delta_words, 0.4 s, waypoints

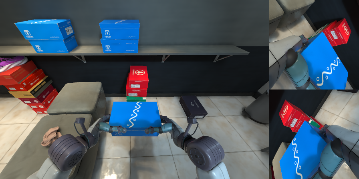R 86 490 274, -90 29 34, 45 58 68, 119, tips 21 -44 130, 30 160 130, 6 162 130. L -79 488 277, 89 30 35, 46 -57 -68, 119, tips 21 44 130, 30 -160 130, 6 -162 130. Base. Head 0 42. Camera 1101, 0 67 74, 100 0 0

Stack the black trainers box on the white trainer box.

R left 21 up 22 away 2 ccw 5 tipleft 4i502481511m501476511 L right 20 up 22 away 1 cw 6 tipright 4t500500500i501519511m501524510 B500500500 E501500
